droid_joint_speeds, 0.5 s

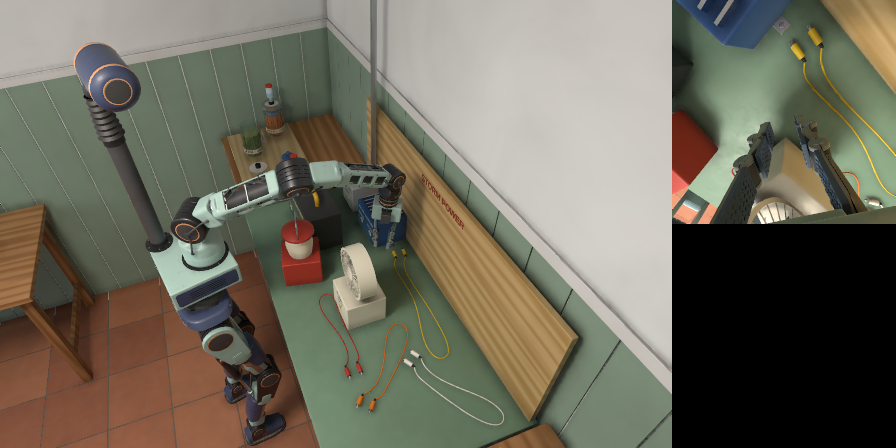R joints 40 60 39 70 -36 68 -46, 589 -196 955, -10 2 -99, 73 -68 -9, 30. Torso joints 437. Base. Camera -112 -1129 2149, 35 64 -69, 85 -53 -5

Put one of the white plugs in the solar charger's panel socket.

[0.30, 0.21, 0.08, -0.28, -0.23, 0.05, -0.97, 0.78, 0.001, 0.000, 0.000, 0.000]
